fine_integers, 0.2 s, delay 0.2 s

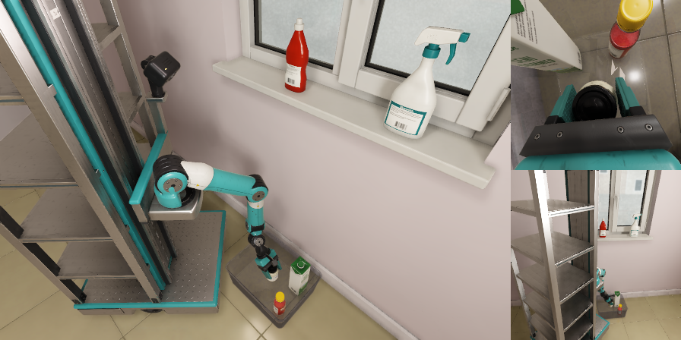R 589 -123 148, 41 -42 -81, -72 -70 0, 59. Camera 540 -820 1452, -2 74 -67, 100 0 -3
58866,-12323,14837,25611,-10873,8277,5940

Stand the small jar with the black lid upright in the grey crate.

58936,-12321,12672,25613,-10872,8281,5599
